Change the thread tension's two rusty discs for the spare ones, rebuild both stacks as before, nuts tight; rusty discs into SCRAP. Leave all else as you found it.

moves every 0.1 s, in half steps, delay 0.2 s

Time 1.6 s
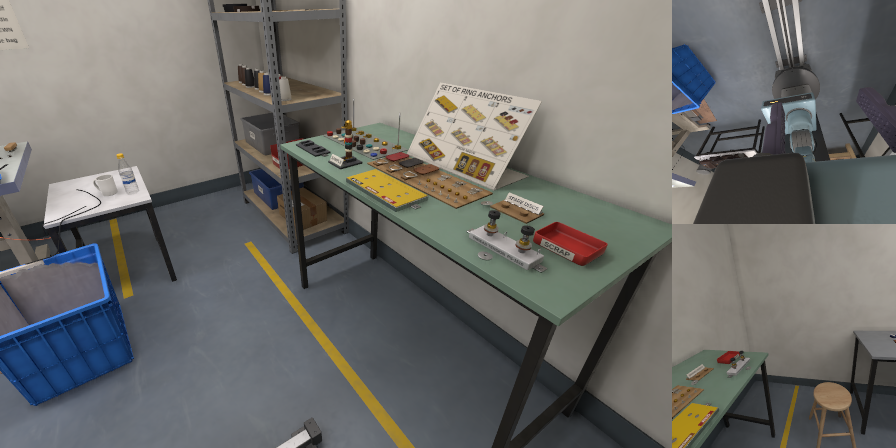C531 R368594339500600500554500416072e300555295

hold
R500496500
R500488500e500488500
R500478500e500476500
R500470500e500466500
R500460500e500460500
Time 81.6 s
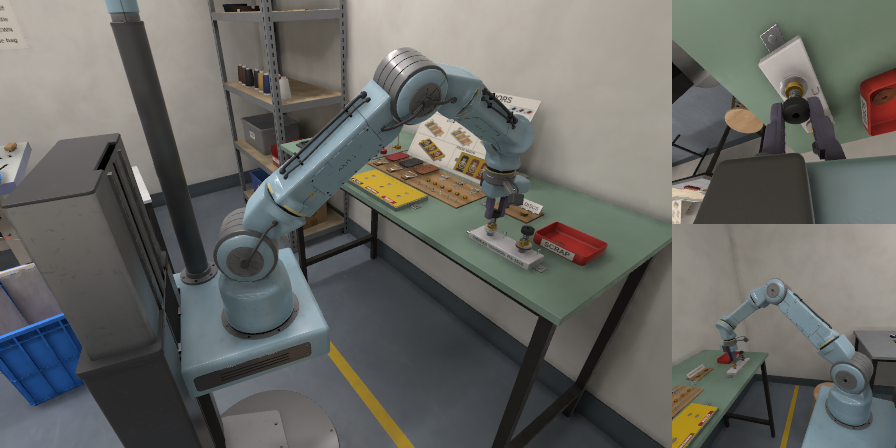C531 R593619443500600500599500516024e531533404

R505500513499612498500
R508500512499614498500
R510500511499614498500
R511500509499616498500
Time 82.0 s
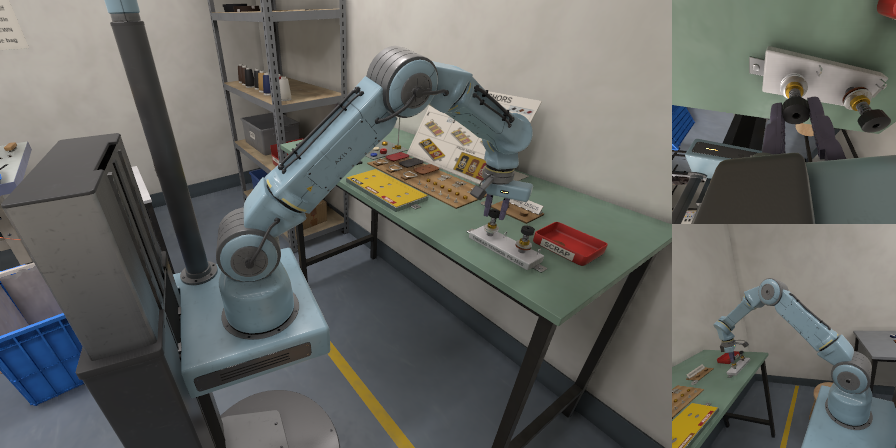C531 R594619445500600500578501438024e528532411

R513498506499614498500
R514498504499614498500e497508528
R515498501499616498500
R514498497499618498500
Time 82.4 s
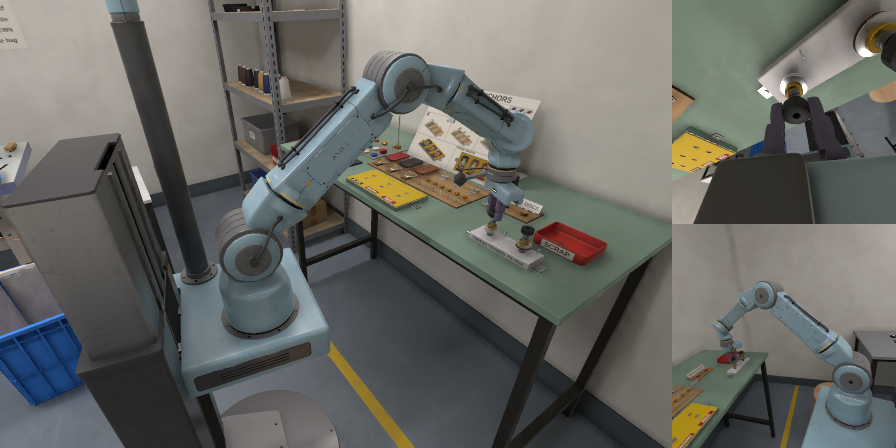C531 R596619446500600500503501400024e527533419

R513498495499620498500
R512498492499618498500
R509498490499620498500
R507498489499622498500
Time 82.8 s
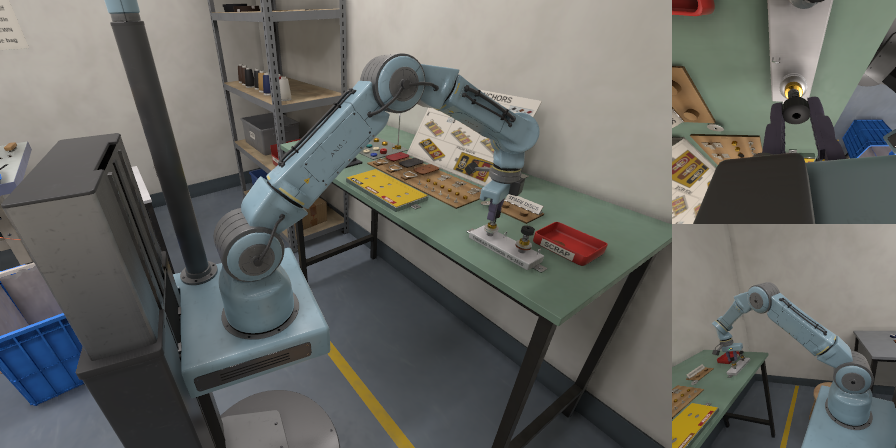C531 R598619446500600500425500434024e526535425

R504498488499620498500
R500498487499620498500
R498498488499620498500
R494498489499622498500
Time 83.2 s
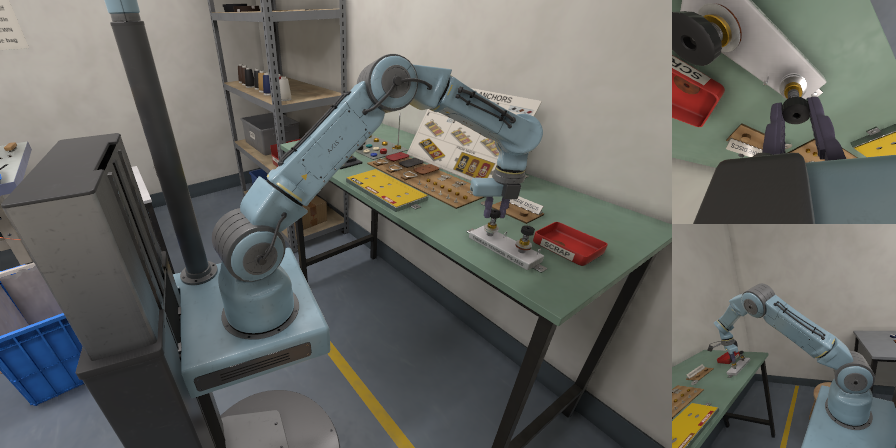C531 R599619443500600500401500517024e525537432

R492498490499620498500
R489496493499620498500
R488496496499622498500
R489496499499598498500
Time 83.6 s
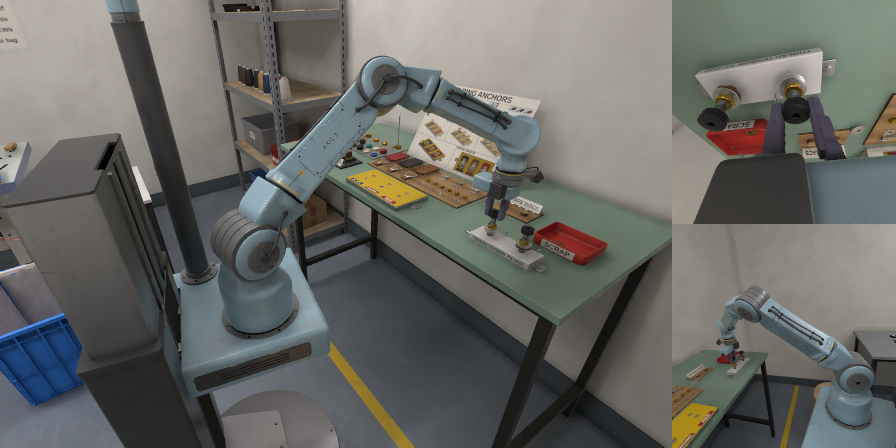C531 R598619441500600500443500582024e522540440

R494496500499550498500
R498496501500514500500
hold
hold
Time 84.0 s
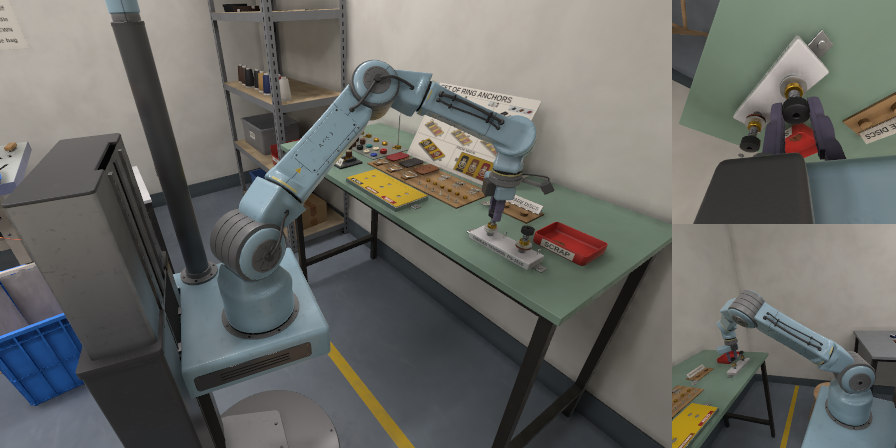C531 R596619440500600500507500600024e519543447

R499496498500498500512
R501496496500490500500
R507498496500450500500
R514502497498406501500
R516500499498386501500
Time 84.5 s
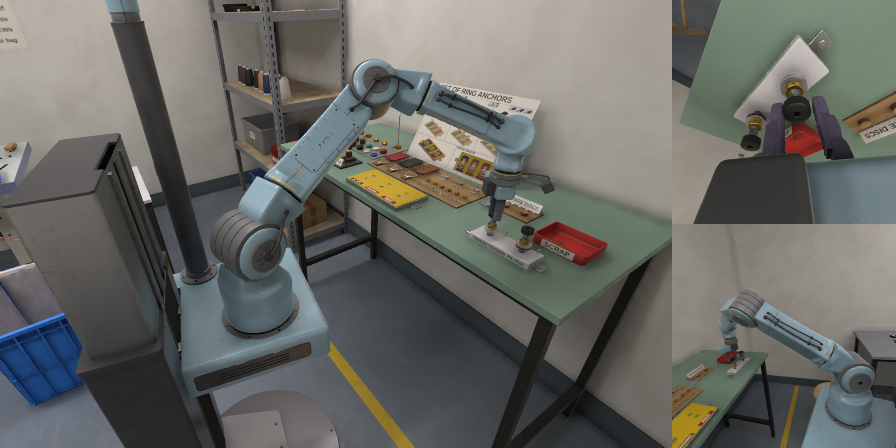C531 R596619440500600500506500600029e519542446

R515500507501382502500
R515502512501380502500
R512500515500380500500
R506500517500380500500
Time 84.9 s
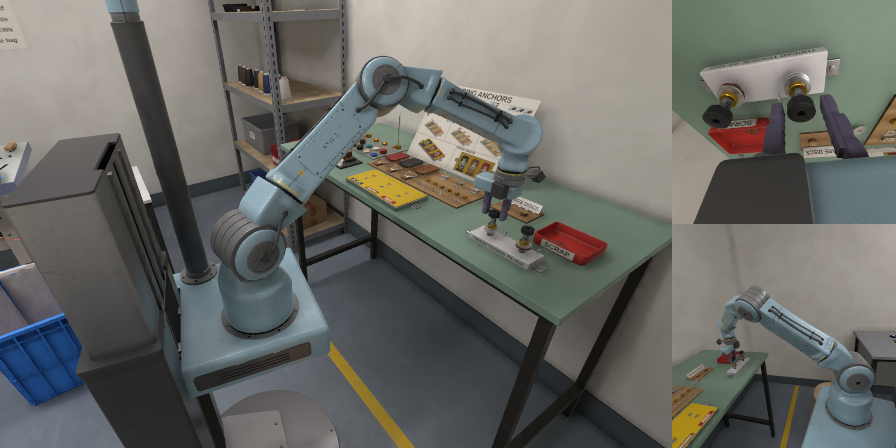C531 R599619440500600500433500574036e523540438

R502500518501378502500
R498500518501382502500
R493500517500382500500
R491500516500380500500
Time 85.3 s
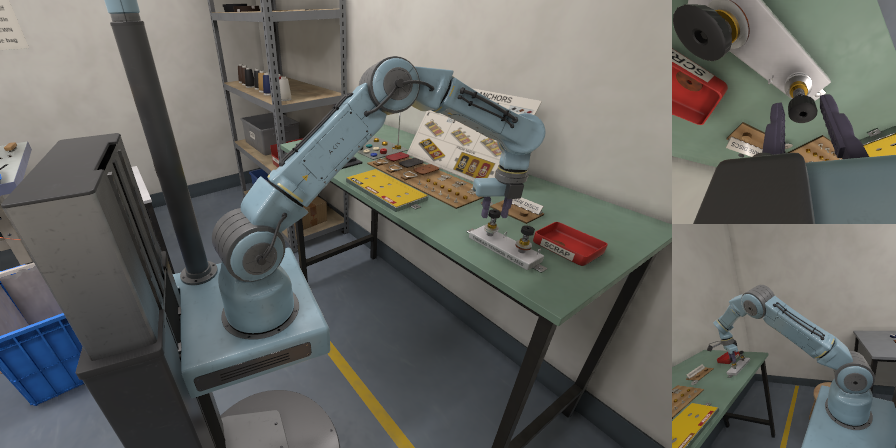C531 R601619444500600500400500493036e526538431

R487502513498382501500
R484502510498382501500
R481500506500380500500
R482498502501380502500
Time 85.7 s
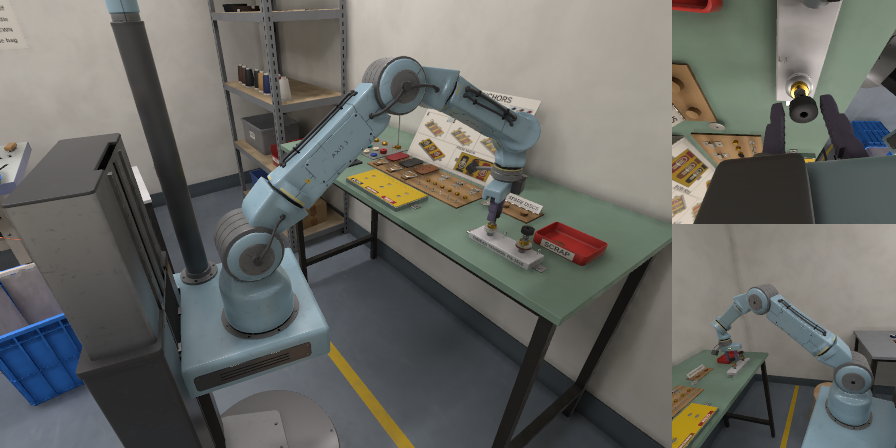C531 R599619447500600500443500418036e527536425

R482500498501380502500
R484502495500384500500
R484500491500386500500
R487500487500386500500
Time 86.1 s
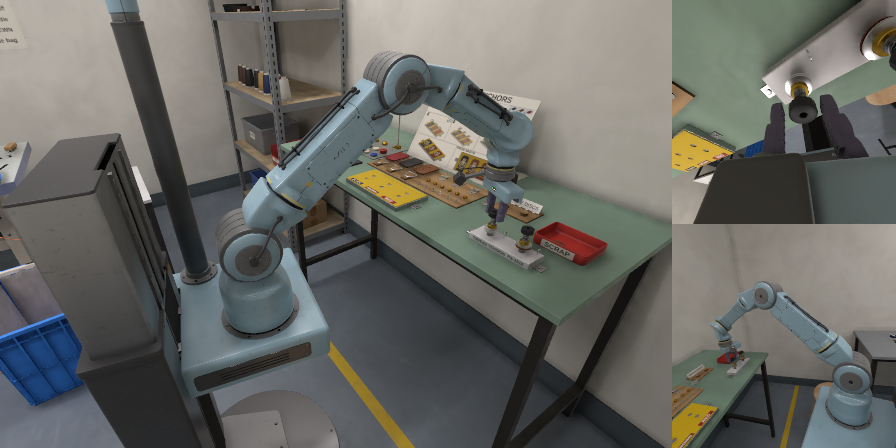C531 R595619448500600500529500404036e527534418

R490500484500386500500
R494500483500386500500
R497500484500392500500
R500500483501392502500
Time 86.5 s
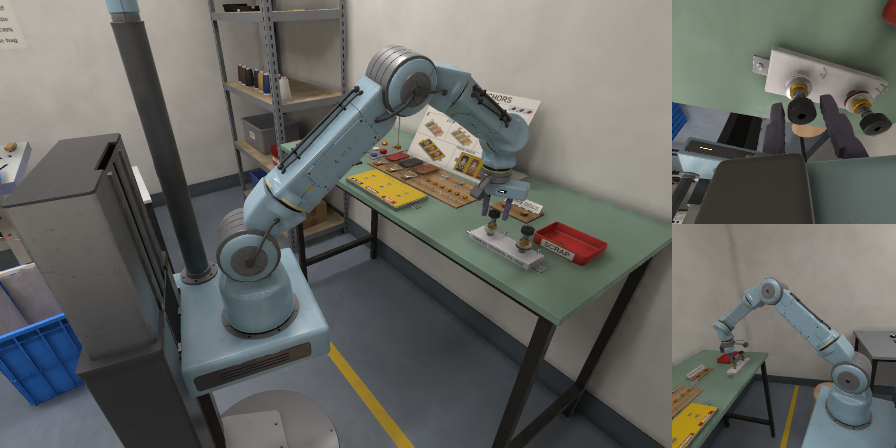C531 R592619445500600500592500460036e528532410

R503500484501394502500
R507500485500396500500
R508502487500396500500
R511500490500398500500e518516466
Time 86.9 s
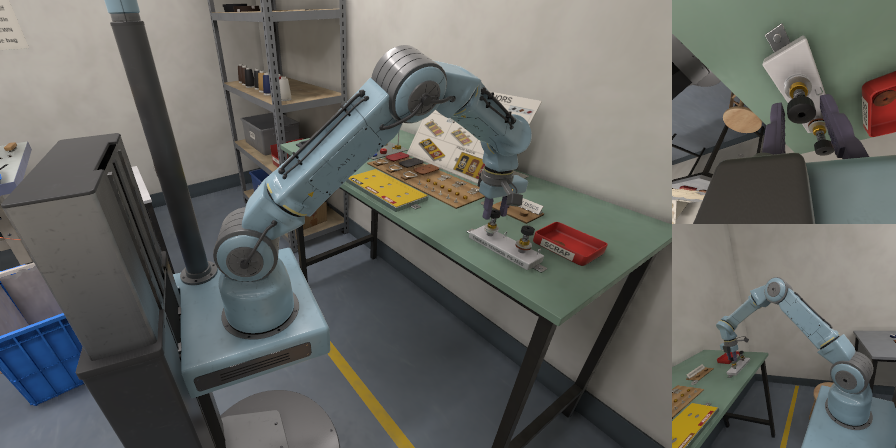C531 R592619442500600500593500538036e530532402

R514500493500394500500
R516500497501396502484
R511500502500426500500e517520482
R506502506500472500500e510514492
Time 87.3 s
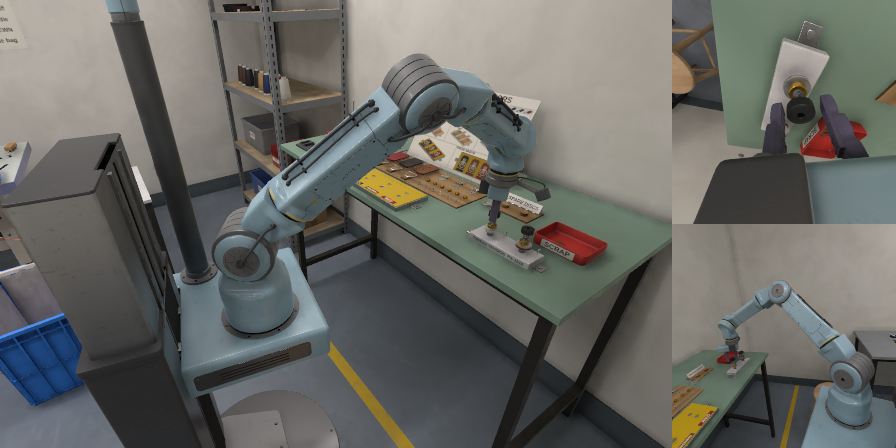C531 R595619440500600500539500592036e534535395

R498500505500526500500e500500506
R491500503500574500492
R489500506500598500500
R490500508500604500500
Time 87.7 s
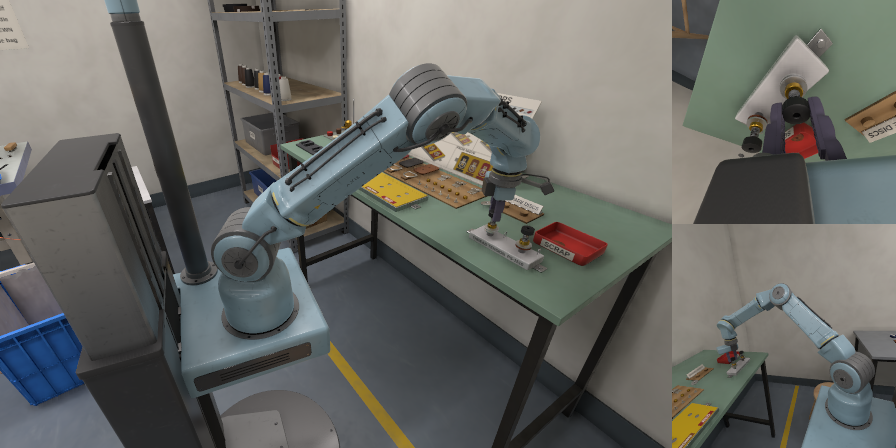C531 R596619440500600500510500600025e536538394

R491500510500608500504
R493500511500604500500
R494500513500606500500
R496500514500606500500
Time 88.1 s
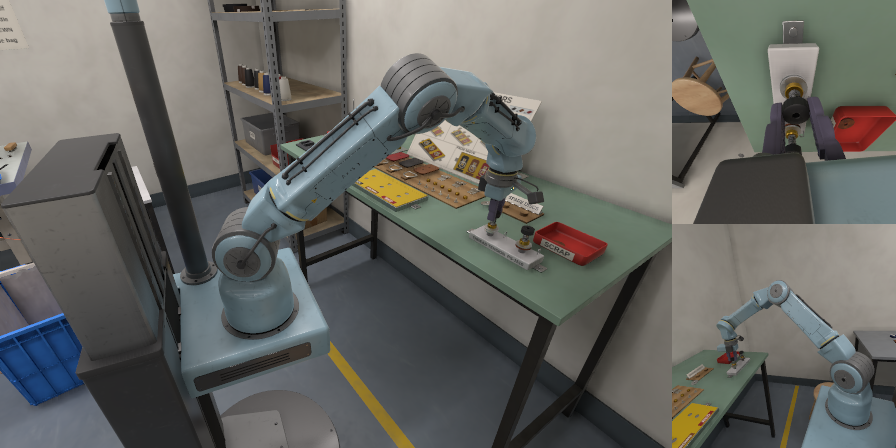C531 R594619441500600500572500569024e533535399

R499500515499608498500
R503500514499610498500
R505500513500608500500
R508500512499610498500
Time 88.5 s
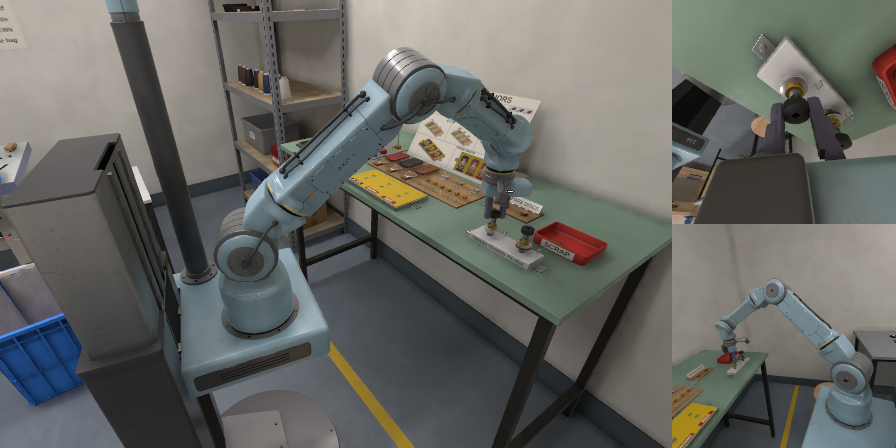C531 R593619443500600500600500497024e530533406

R510500511499612498500e496504531
R512500511499614498500
R513500508499614498500
R514500504499616498500
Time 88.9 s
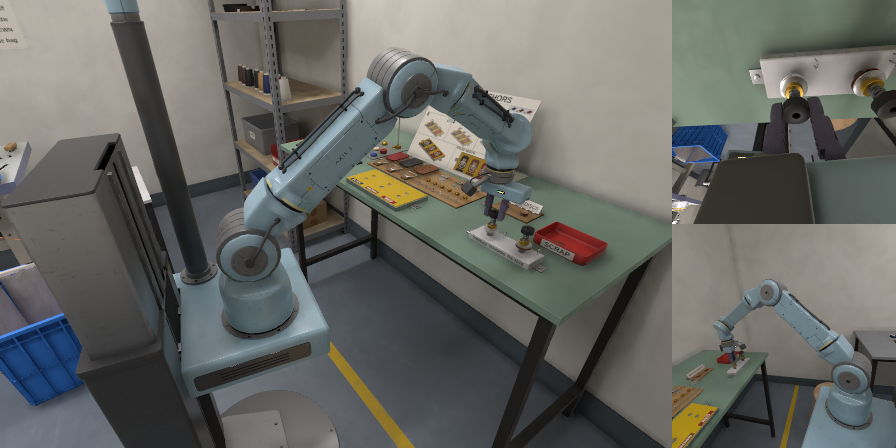C531 R594619446500600500557500418024e529533413

R515498501499616498500
R515498499499618498500
R513498495499618498500
R513498494499618498500
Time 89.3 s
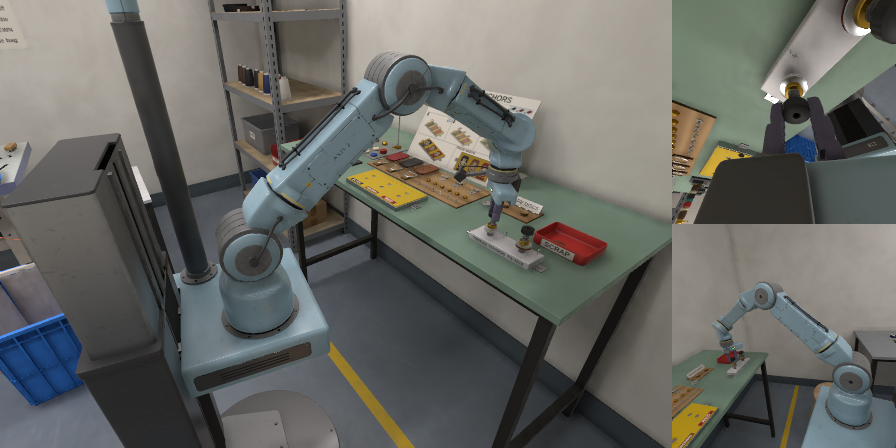C531 R597619446500600500475500403024e528534420

R511498490499620498500
R507498489499618498500
R504498488499620498500
R502498487499622498500
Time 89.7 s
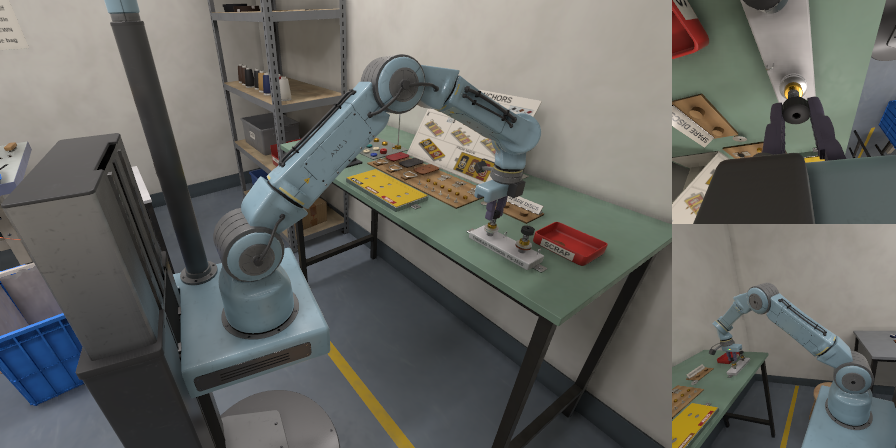C531 R599619445500600500414500449024e526536427

R498498488499620498500
R496498489499620498500
R492498490499618498500
R491498492499618498500
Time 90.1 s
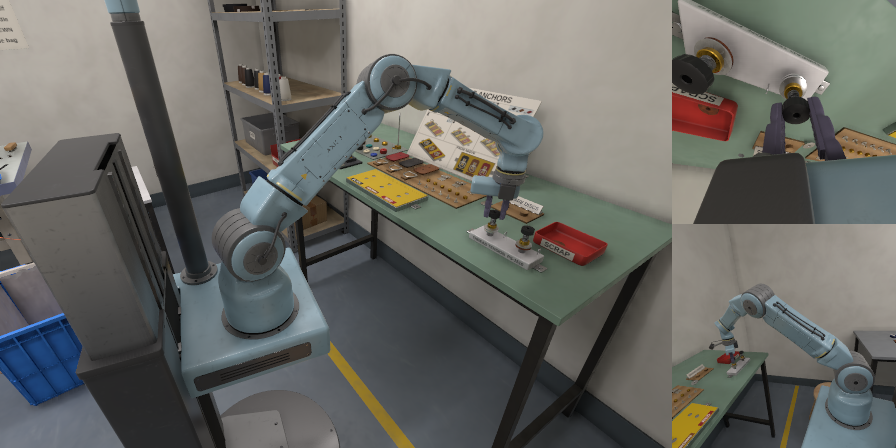C531 R599619443500600500407500536024e524538434

R488496496499620498500
R489496498499606498500
R494496500499558498500e491504516
R498496501499518498500
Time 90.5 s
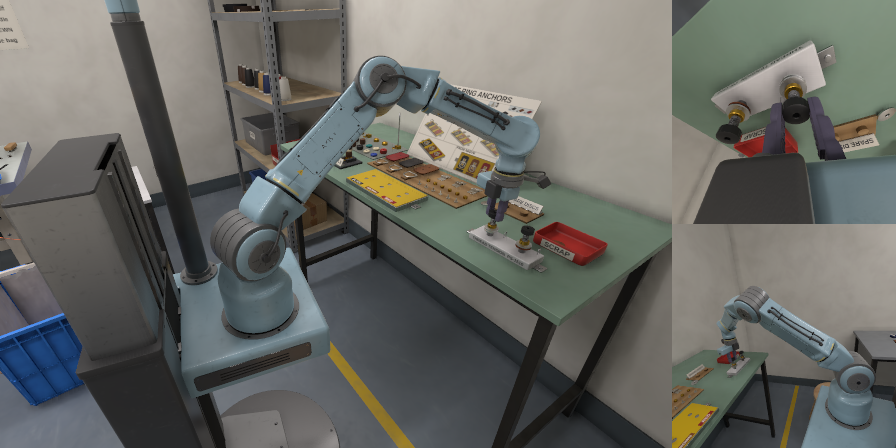C531 R597620440500600501481499598024e521540442

hold
hold
R499496498500500500512
R501496496500492500500
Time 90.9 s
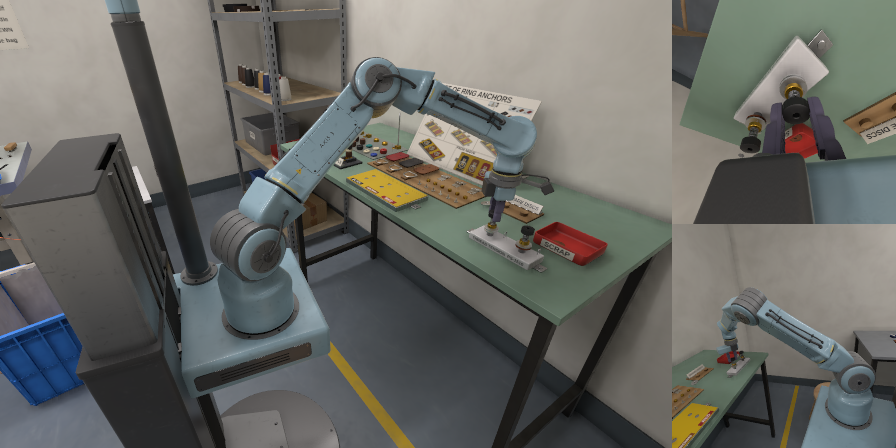C531 R596620440500600500507500600024e519541444

R507498496500450500500
R513502495498404501500
R517502500500384500500
R515500507500380500500
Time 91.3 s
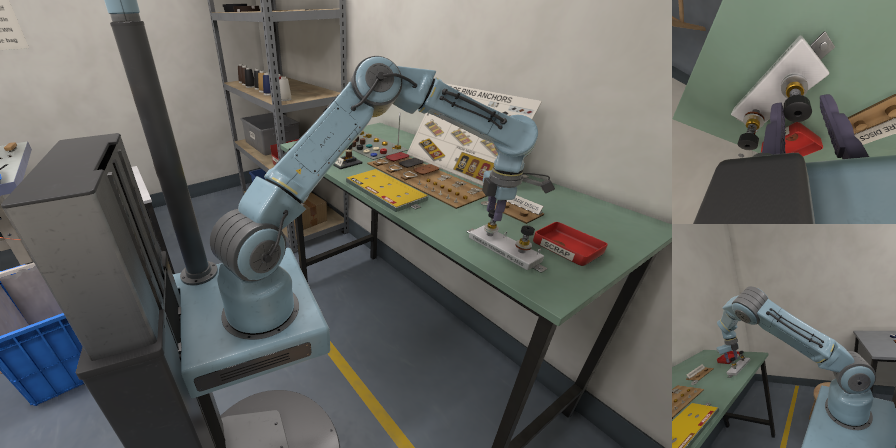C531 R597619440500600500492500600036e520540442

R515500512500382500500
R510502516500382500500
R506500517500380500500
R502500518498382501500
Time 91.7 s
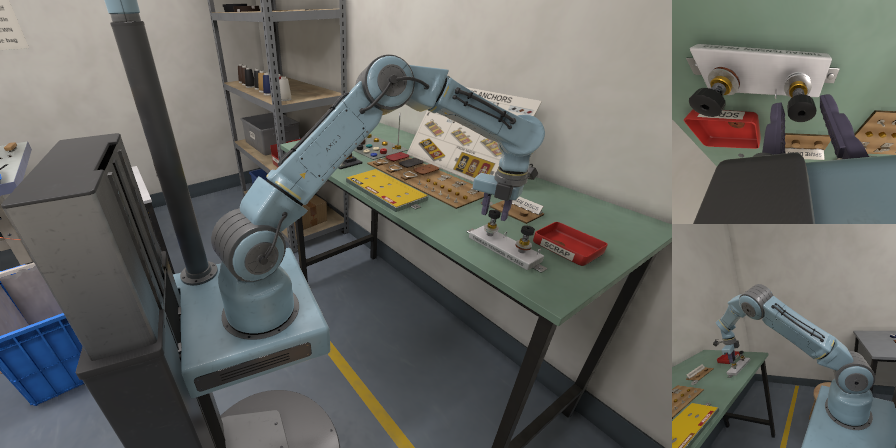C531 R600619441501600500425500566036e524538434

R500500517499380503500
R495502516499382503500
R490500514500382500500
R486500513500382500500
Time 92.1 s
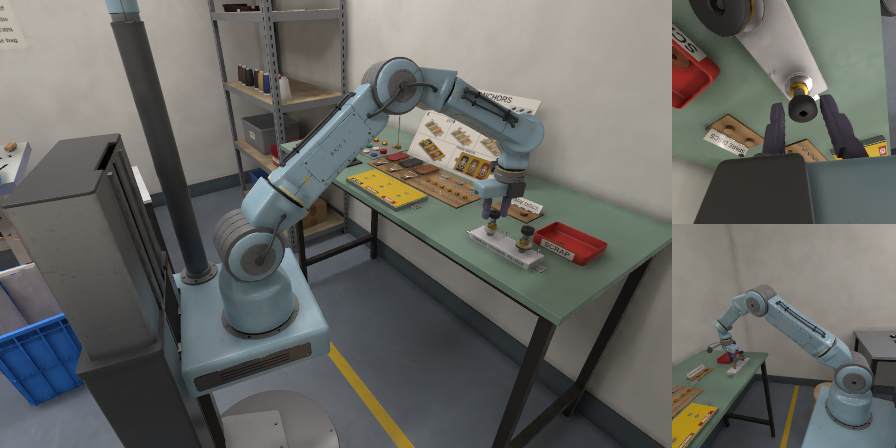C531 R601619445500600500404500471036e527538428

R484500510501378502500
R483500506501382502500
R482500502500382500500
R480500498500382500500
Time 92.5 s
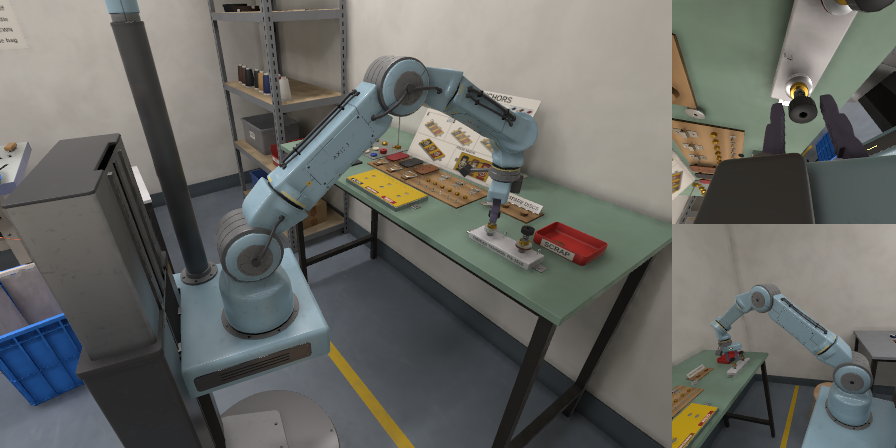C531 R598619448500600500464500407036e528536422

R484500495500384500500
R486500490500384500500
R487500487500388500500
R489502487500390500500
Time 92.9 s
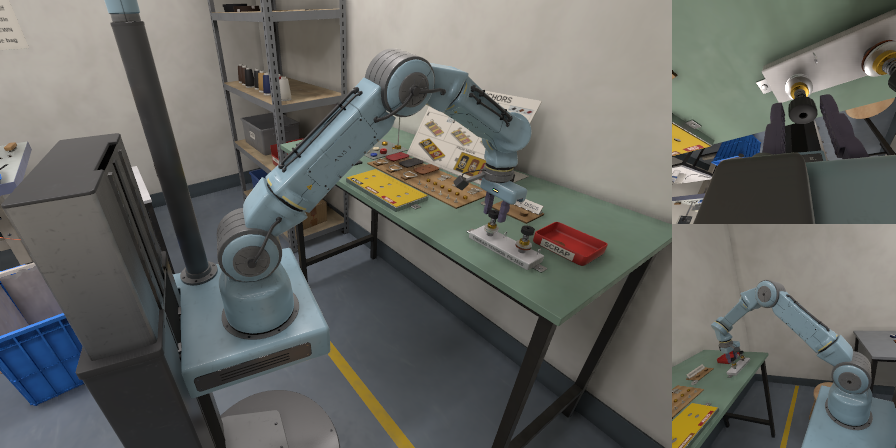C531 R594619447500600500549500413036e528533415

R493500486500392500500
R497500484498392501500
R500500483498392501500e515506459
R503502484501394502500e517510458
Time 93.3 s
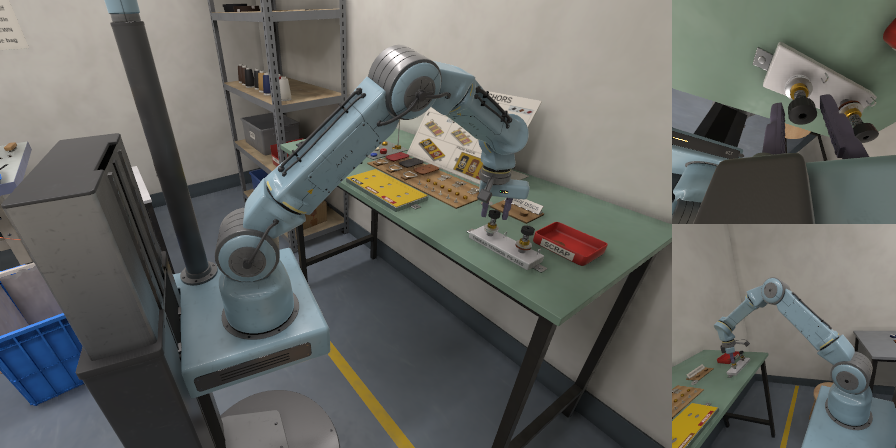C531 R592619445500600500597500477036e529532407

R507500483501394502500
R508500487500396500500
R511500490500396500500
R514502493501398502500
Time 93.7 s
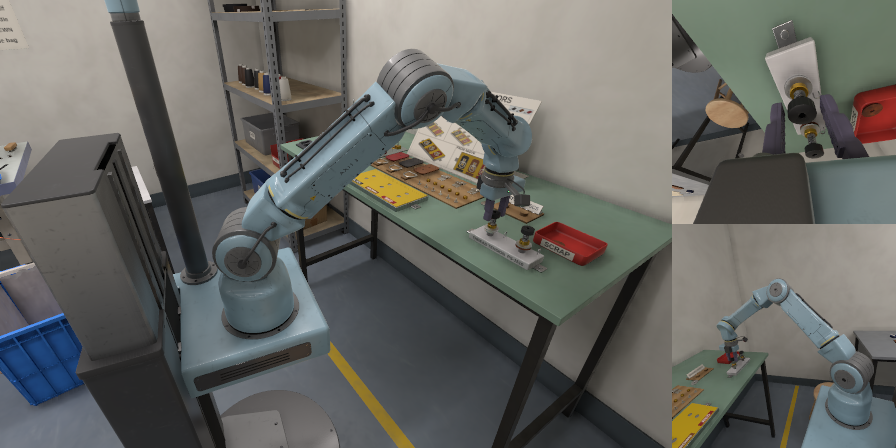C531 R592619441500600500585500553036e532534399

R516500497501400502500e522526471
R513500500500422500484e522528471
R506500504500462500500e514518485
R498500507500512500500
